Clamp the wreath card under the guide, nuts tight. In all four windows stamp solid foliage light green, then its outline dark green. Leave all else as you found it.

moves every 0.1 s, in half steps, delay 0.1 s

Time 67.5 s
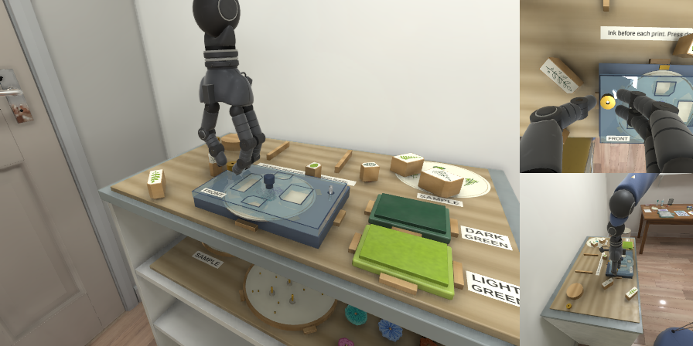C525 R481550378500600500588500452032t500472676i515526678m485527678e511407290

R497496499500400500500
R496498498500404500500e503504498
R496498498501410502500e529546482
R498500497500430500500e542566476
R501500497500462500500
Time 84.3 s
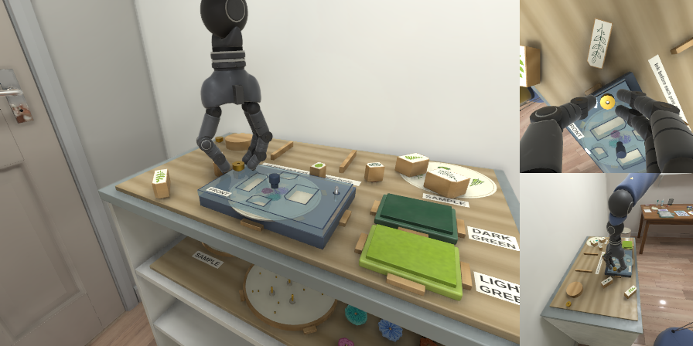C525 R484551378500600500592500540032t500472676i515526678m485527678e515415286

hold
hold
hold
hold
Rt500502500i500497500m500497500
Rt500511500i500489500m500489500
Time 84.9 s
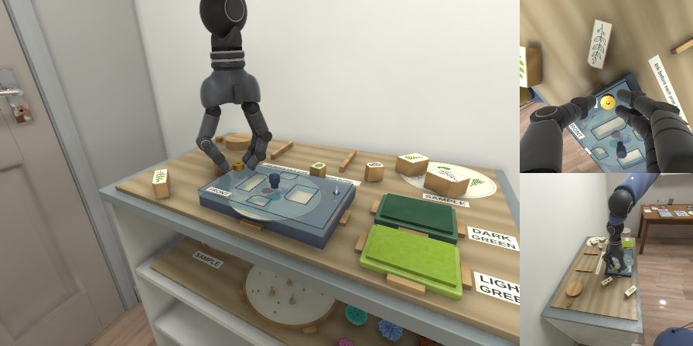C525 R483551378500600500592500539032t500472676i515526678m485527678e515414286

Ri500489500m500489500
Rt500511500i500490500m500489500
Rt500505498i500496498m500495498
Rt500514493i500489495m500489495
R497498499500502500500t500523488i500483492m500483492
R498498501500520500500t500523488i500482492m500482492
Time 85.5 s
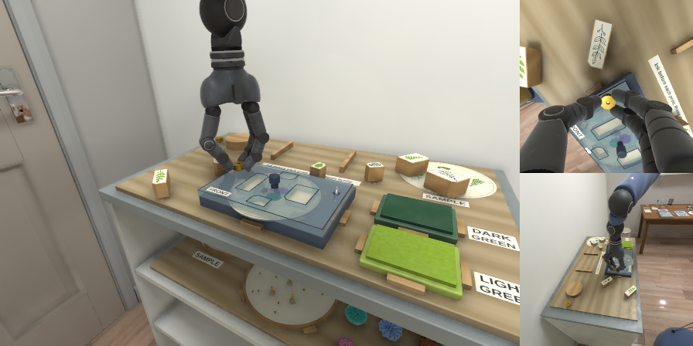C525 R483551378500600500592500539013t500481676i515517678m485517678e515415287

R498498501500544500500t500524488i500481492m500481492
R498498501500570500500t500526486i500480491m500480491
R498498501499588498500
R498498501499596498500m500480491e511520498
R498496501500600500500
